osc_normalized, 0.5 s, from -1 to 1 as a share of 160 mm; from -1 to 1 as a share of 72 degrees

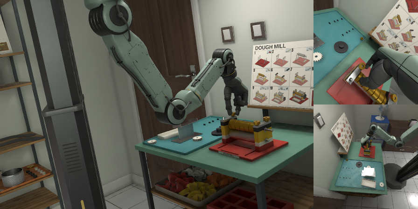R 566 248 916, -22 -13 -97, 81 53 -26, 20, tips 19 31 148, 19 88 151, 8 53 90, -13 49 79. Base. Camera -1 -1158 1300, 16 97 -20, 97 -19 -16

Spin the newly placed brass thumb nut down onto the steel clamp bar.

[-0.147, 0.139, 0.002, -0.003, -0.003, 0.061, 0.70, 0.000, 0.000, 0.000, 0.000, -0.020, -0.004, 0.000, 0.000, 0.000, 0.000, 0.000, 0.000, -0.001, 0.000, 0.000]
